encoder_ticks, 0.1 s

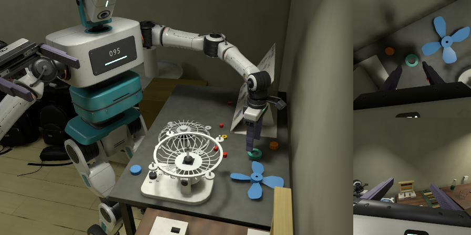R joints 30 60 40 137 -101 89 31, 414 -350 501, 96 22 -15, 20 -97 -14, 128. L joints 85 25 -93 52 -91 83 39, 612 236 59, 0 0 -100, 20 -98 0, 72. Torso joints 355. Base. Camera 1047 -591 773, -60 59 -54, 73 68 -6
2389,2731,2508,3612,894,3056,2402,128,3016,2334,990,2645,1015,2996,2490,72,355,0,0,2048

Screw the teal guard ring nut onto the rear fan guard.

2389,2731,2508,3612,894,3056,2402,128,3011,2331,991,2638,1014,2989,2485,72,354,0,0,2048
